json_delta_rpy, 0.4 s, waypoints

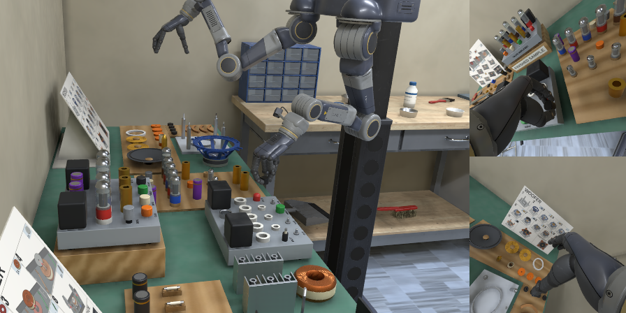R 540 -377 375, 0 0 -100, 100 0 0, 96, tips 15 -12 123, 21 106 124, 4 106 125, -13 107 122, -28 104 102. L 349 275 95, 0 -1 -100, -97 -25 0, 15, tips 15 -30 124, 24 -59 125, 6 -62 125, -10 -43 56, -22 -42 51. Base. Camera 774 1481 595, -25 -91 -33, -97 25 6

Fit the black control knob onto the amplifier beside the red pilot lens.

{"right": {"position": {"x": -0.1, "y": 0.1, "z": 0.1}, "rotation": {"roll": 0.0, "pitch": -0.1, "yaw": 0.0}, "thumb": {"thumb_x": -0.1, "thumb_y": 0.0, "thumb_z": 0.0}}, "left": {"position": {"x": -9.9, "y": 54.3, "z": -11.8}, "rotation": {"roll": 0.2, "pitch": 0.3, "yaw": 5.1}, "grip": 0.01, "thumb": {"thumb_x": 0.9, "thumb_y": -10.4, "thumb_z": -3.0}, "index": {"index_x": -1.2, "index_y": 7.1, "index_z": -2.6}, "middle": {"middle_x": -0.1, "middle_y": 5.2, "middle_z": -2.2}, "ring": {"ring_x": -0.1, "ring_y": -0.3, "ring_z": -0.2}, "little": {"little_x": 0.6, "little_y": 0.8, "little_z": 0.5}}, "base": {"forward": 0.3, "left": -0.2, "turn_left": 0.0}}
